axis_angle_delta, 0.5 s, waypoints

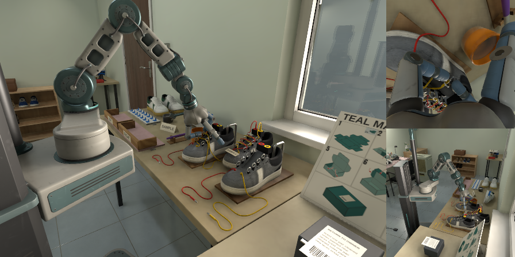R 535 -104 84, 39 -15 -91, 85 -32 42, 13, tips 0 -16 127, 124 0 138, 0 16 127, -124 0 138. Base. Camera -229 -583 456, 77 54 -35, 58 -82 0

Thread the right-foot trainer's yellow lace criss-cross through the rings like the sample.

position: 0.0 0.0 0.0; rotation: -0.58 -0.46 0.67 0.2; gripper: 0.3; thumb: 0.0 0.5 0.0; index: 0.0 0.0 0.0; middle: 0.0 -0.5 0.0; ring: 0.0 0.0 0.0
base: 0.0 0.0 0.0
